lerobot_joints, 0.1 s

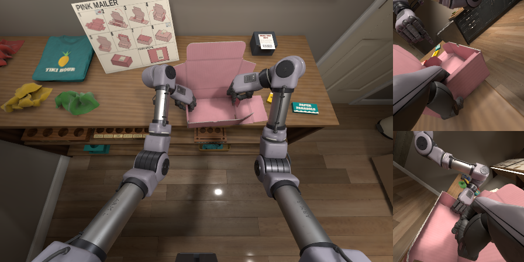R joints 39 5 93 57 -113 -55, 567 -156 990, 5 16 -99, 10 98 17, 0, tips 21 44 80, 20 45 124, 5 44 75, -11 40 66, -27 38 59. L joints 43 -13 68 28 -106 -76, 582 55 887, 0 0 -100, 7 100 0, 5, tips 16 -44 118, 22 -65 123, 5 -63 123, -13 -69 122, -33 -69 110. Torso joints 519. Base. Head 0 69. Camera 216 0 1526, 36 0 -93, 0 -100 0
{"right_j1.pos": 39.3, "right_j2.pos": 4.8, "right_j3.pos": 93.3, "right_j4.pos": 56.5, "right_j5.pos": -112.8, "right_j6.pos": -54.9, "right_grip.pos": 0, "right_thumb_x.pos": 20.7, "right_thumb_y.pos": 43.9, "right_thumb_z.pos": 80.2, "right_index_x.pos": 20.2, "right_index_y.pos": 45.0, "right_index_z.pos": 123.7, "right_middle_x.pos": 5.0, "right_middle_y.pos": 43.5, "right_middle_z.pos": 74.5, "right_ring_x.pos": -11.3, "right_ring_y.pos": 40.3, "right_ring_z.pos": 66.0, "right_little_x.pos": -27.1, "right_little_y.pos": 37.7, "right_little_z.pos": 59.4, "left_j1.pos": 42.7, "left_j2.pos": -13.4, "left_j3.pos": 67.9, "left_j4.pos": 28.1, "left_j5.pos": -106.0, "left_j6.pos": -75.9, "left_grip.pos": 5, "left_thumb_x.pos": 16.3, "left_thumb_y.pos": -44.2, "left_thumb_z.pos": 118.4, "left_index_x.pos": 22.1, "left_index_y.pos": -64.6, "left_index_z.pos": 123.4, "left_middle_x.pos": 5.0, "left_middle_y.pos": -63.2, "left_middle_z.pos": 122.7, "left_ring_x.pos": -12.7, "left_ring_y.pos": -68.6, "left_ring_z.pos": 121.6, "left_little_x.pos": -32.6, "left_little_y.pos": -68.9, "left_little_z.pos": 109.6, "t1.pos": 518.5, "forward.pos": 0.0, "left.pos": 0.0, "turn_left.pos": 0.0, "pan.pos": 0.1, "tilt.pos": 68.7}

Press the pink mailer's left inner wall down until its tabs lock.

{"right_j1.pos": 40.2, "right_j2.pos": 6.7, "right_j3.pos": 90.8, "right_j4.pos": 55.2, "right_j5.pos": -112.6, "right_j6.pos": -57.7, "right_grip.pos": 0, "right_thumb_x.pos": 20.7, "right_thumb_y.pos": 44.4, "right_thumb_z.pos": 80.2, "right_index_x.pos": 20.6, "right_index_y.pos": 46.4, "right_index_z.pos": 124.4, "right_middle_x.pos": 5.0, "right_middle_y.pos": 43.5, "right_middle_z.pos": 74.4, "right_ring_x.pos": -11.3, "right_ring_y.pos": 40.3, "right_ring_z.pos": 66.7, "right_little_x.pos": -26.8, "right_little_y.pos": 37.7, "right_little_z.pos": 59.2, "left_j1.pos": 42.7, "left_j2.pos": -13.3, "left_j3.pos": 67.9, "left_j4.pos": 28.1, "left_j5.pos": -106.1, "left_j6.pos": -75.9, "left_grip.pos": 1, "left_thumb_x.pos": 17.3, "left_thumb_y.pos": -55.3, "left_thumb_z.pos": 114.4, "left_index_x.pos": 21.1, "left_index_y.pos": -46.6, "left_index_z.pos": 118.4, "left_middle_x.pos": 5.0, "left_middle_y.pos": -56.2, "left_middle_z.pos": 121.7, "left_ring_x.pos": -11.7, "left_ring_y.pos": -61.6, "left_ring_z.pos": 121.6, "left_little_x.pos": -31.6, "left_little_y.pos": -62.8, "left_little_z.pos": 109.5, "t1.pos": 518.5, "forward.pos": -0.1, "left.pos": -0.1, "turn_left.pos": 0.0, "pan.pos": 0.0, "tilt.pos": 68.7}
